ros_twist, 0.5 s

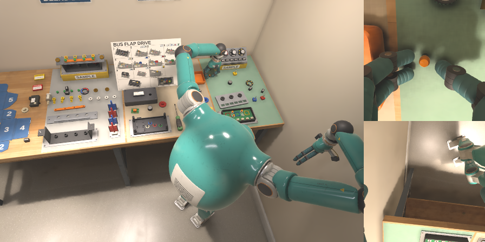R 290 -300 245, 0 0 -100, -93 36 0, 126, tips 0 -75 146, 12 74 147, -12 74 147. L 493 472 20, -5 7 -100, 84 -54 -8, 23, tips 0 21 146, 12 -19 147, -12 -19 146. Base. Camera -530 -185 1217, 43 35 -83, 72 -68 8

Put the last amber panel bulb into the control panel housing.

right_twist: {linear: {x: 0.000, y: 0.000, z: 0.000}, angular: {x: 0.00, y: 0.00, z: 0.00}}
right_gripper: {position: 0.126}
right_thumb: {thumb_x: 0.000, thumb_y: 0.000, thumb_z: 0.000}
right_index: {index_x: 0.000, index_y: 0.000, index_z: 0.000}
right_middle: {middle_x: 0.000, middle_y: 0.000, middle_z: 0.000}
left_twist: {linear: {x: 0.001, y: 0.000, z: 0.000}, angular: {x: 0.00, y: 0.00, z: 0.00}}
left_gripper: {position: 0.008}
left_thumb: {thumb_x: 0.000, thumb_y: -0.018, thumb_z: -0.001}
left_index: {index_x: 0.000, index_y: 0.019, index_z: 0.000}
left_middle: {middle_x: 0.000, middle_y: 0.015, middle_z: 0.000}
cmd_vel: {linear: {x: 0.000, y: 0.000}, angular: {z: 0.000}}
